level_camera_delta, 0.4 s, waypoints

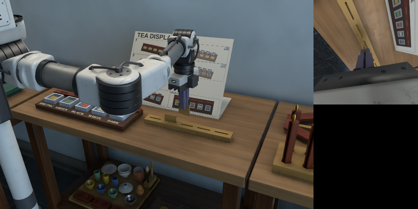R 72 478 913, 0 100 0, 62 0 78, 3. Base. Camera 1377, -2 46 89, 100 4 0

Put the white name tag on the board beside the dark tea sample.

R458488526501569501497 B500500500
